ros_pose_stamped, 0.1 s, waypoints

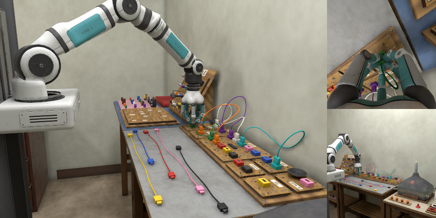R 659 231 46, 0 0 -100, 100 0 0, 6, tips 0 -10 144, 14 -1 140, 5 10 141, -5 10 141, -14 -1 141. Base. Camera 237 -888 373, 24 95 -22, 97 -24 0
pose: {position: {x: 0.6594, y: 0.2315, z: 0.0464}, orientation: {x: 0.709, y: 0.706, z: 0.002, w: 0.001}}
gripper: {position: 0.0061}
thumb: {thumb_x: 0.0000, thumb_y: -0.0104, thumb_z: 0.1439}
index: {index_x: 0.0141, index_y: -0.0007, index_z: 0.1398}
middle: {middle_x: 0.0054, middle_y: 0.0102, middle_z: 0.1408}
ring: {ring_x: -0.0052, ring_y: 0.0100, ring_z: 0.1412}
little: {little_x: -0.0144, little_y: -0.0012, little_z: 0.1407}
base: {forward: 0.0000, left: 0.0000, turn_left: 0.000}

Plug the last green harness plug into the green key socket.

pose: {position: {x: 0.6595, y: 0.2315, z: 0.0463}, orientation: {x: 0.706, y: 0.708, z: 0.001, w: 0.003}}
gripper: {position: 0.0075}
thumb: {thumb_x: 0.0000, thumb_y: 0.0032, thumb_z: 0.1349}
index: {index_x: -0.0009, index_y: 0.0023, index_z: 0.1298}
middle: {middle_x: -0.0036, middle_y: -0.0033, middle_z: 0.1293}
ring: {ring_x: 0.0038, ring_y: -0.0035, ring_z: 0.1292}
little: {little_x: 0.0016, little_y: 0.0018, little_z: 0.1302}
base: {forward: -0.0003, left: -0.0001, turn_left: 0.000}
